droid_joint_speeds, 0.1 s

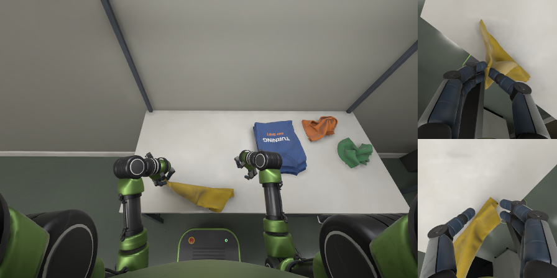R joints -1 -14 119 25 -74 141, 425 -168 1003, 0 0 -100, -77 -64 0, 44, tips 0 -31 145, 12 30 147, -12 30 147. L joints 7 -19 135 35 -93 127, 356 192 1071, 1 0 -100, 57 -82 1, 0, tips 0 8 145, 12 -9 147, -12 -9 147. Torso joints 803. Base. Head 0 57. Camera 101 5 1795, 54 0 -84, 0 -100 0

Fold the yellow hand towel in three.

[-0.05, 0.00, 0.01, -0.04, 0.01, 0.05, 0.65, 0.000, 0.000, 0.000, 0.000, 0.000, 0.000, 0.000, 0.000, 0.000, 0.07, 0.00, -0.01, 0.04, -0.02, -0.05, 1.00, 0.000, 0.000, 0.000, 0.000, 0.000, 0.000, 0.000, 0.000, 0.000, 0.000, 0.000, 0.000, 0.00, 0.00, 0.00]
